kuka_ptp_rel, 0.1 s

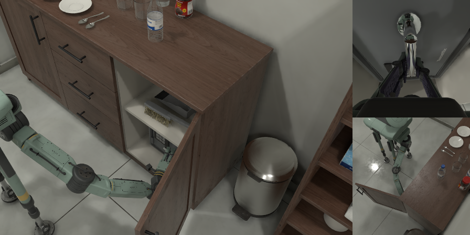R joints 84 68 -116 48 18 59 144, 756 -405 237, 91 41 -7, -7 0 -100, 16. Torso joints 184. Camera -72 -1126 1749, 51 42 -75, 66 -75 2

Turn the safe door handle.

PTP_REL {A1 3.95, A2 1.40, A3 -1.41, A4 6.76, A5 -0.22, A6 -4.17, A7 0.26}
GRIP(0.3)
